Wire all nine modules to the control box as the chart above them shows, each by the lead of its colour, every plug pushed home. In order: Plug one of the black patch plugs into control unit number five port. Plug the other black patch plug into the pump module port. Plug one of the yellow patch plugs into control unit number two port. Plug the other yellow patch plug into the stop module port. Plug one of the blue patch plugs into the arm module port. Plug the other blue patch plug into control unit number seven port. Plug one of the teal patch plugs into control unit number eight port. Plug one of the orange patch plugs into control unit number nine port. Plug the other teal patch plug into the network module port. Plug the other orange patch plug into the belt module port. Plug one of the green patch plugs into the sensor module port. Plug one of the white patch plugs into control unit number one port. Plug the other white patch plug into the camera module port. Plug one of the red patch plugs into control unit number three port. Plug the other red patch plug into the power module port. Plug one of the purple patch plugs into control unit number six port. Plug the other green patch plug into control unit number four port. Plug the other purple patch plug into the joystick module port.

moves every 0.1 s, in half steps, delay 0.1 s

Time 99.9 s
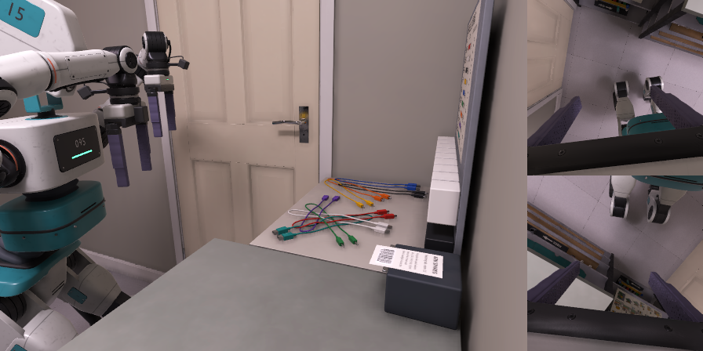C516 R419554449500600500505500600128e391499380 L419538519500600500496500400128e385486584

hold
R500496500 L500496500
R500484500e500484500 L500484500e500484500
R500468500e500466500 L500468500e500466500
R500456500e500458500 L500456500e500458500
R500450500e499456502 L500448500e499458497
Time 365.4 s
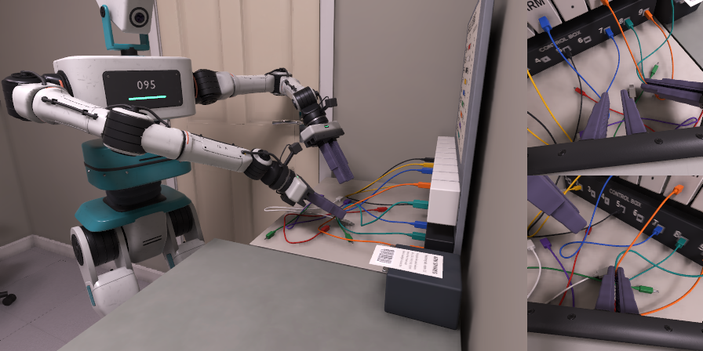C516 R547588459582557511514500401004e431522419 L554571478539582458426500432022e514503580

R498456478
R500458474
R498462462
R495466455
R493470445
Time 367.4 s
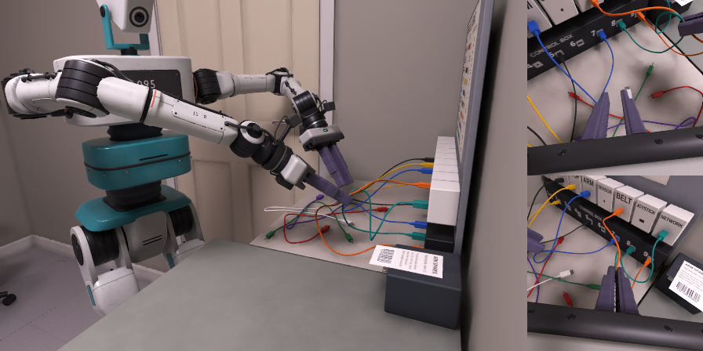C516 R544567430581557511514500401004e422501402 L553573474537580453422500438022e514503579

L483530447489528495500
L480532448489528495500
L482530449490528494500
L483528452490526494500e517508475
L485524463493520497500e513508479
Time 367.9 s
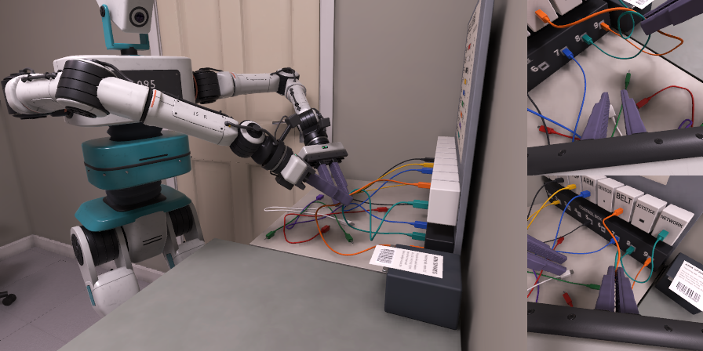C516 R544567430581557511514500401004e422501402 L548582460526573437408500461022e519503571

L491516475494514498500e511504485
L495506485496508498500e506500492
Le502500496
hold
hold
L501510481500502500503
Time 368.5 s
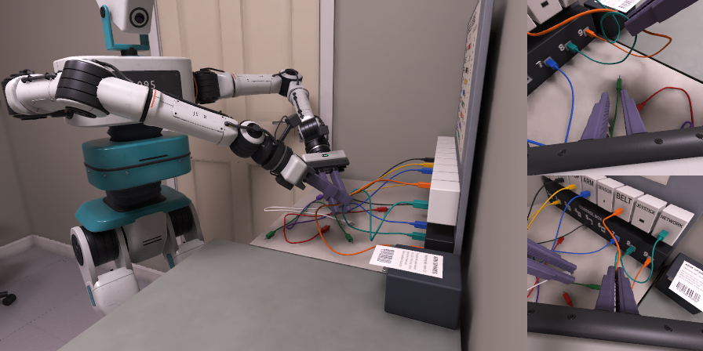C516 R544567430581557511514500401004e422501402 L546585455521571433405500469022e521504567

L505520461
L507524451
L506524455500502500500
L505522467
L505520478
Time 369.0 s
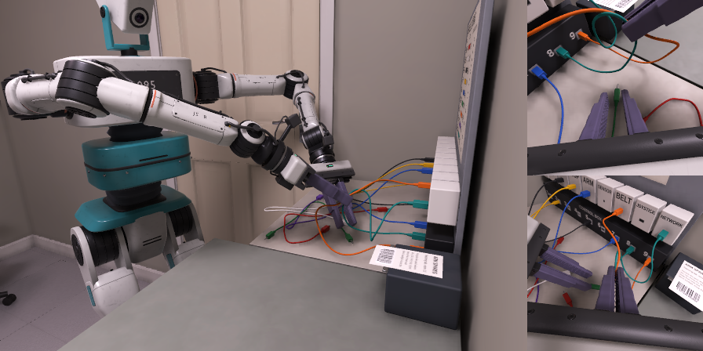C516 R544567430581557511514500401004e422501402 L547590445520571432404499471025e525506557

L504522486
L501522492
L500512496
hold
L500500500
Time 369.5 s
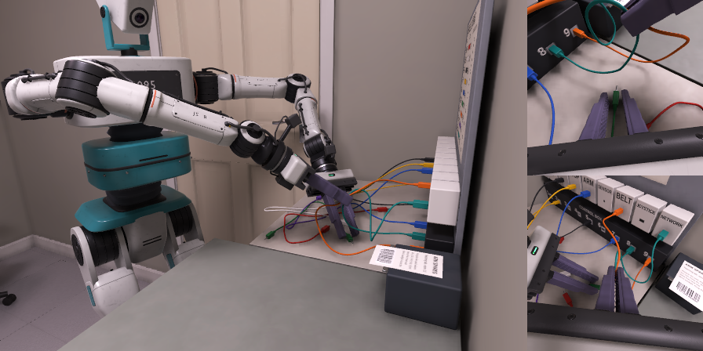C516 R544567430581557511514500401004e422501402 L548595442520571432404500471025e527509552

L500500500500500500475
hold
hold
hold
hold
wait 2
